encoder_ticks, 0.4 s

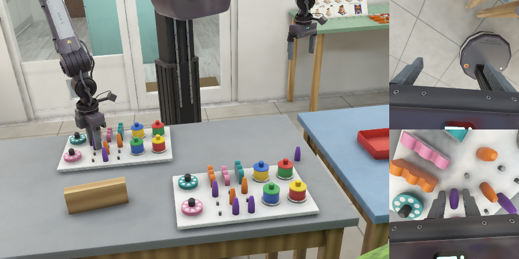R joints 75 105 -126 104 -39 -7 -14, 190 -521 36, 0 0 -100, 99 15 0, 30. L joints -7 104 -21 134 -60 -8 130, 282 349 173, 0 0 -100, 0 -100 0, 110. Torso joints 816. Base. Camera 1337 -871 686, -74 48 -47, 57 82 -5
2898,3241,611,3230,1603,1969,1887,30,1973,3231,1810,3573,1368,1954,3527,110,816,0,0,2048

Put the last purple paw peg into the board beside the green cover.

2894,3310,700,3285,1514,1964,1876,30,1973,3232,1808,3573,1369,1954,3526,110,816,0,0,2048
